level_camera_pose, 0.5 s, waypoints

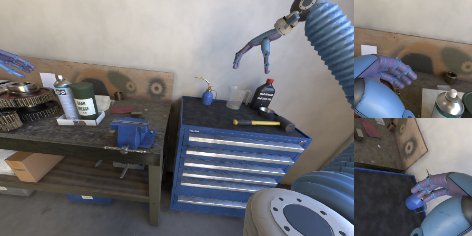R 338 47 601, 0 100 0, -67 0 74, 116, tips 15 -27 139, 23 111 142, 6 111 142, -11 111 137. L -615 141 544, 64 64 44, 49 11 -87, 98, tips 15 15 142, 23 -98 143, 6 -98 142, -10 -99 137. Camera 347, 5 49 87, 100 -10 0
R584512400500600500433500574116t500500500i500500500m500500500r500500500 L346535386564564544549511413098t500500500i500500500m500500500r500500500

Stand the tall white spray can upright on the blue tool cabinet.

R584512401500600500433500574116 L347545392574546549547516413098i500501500
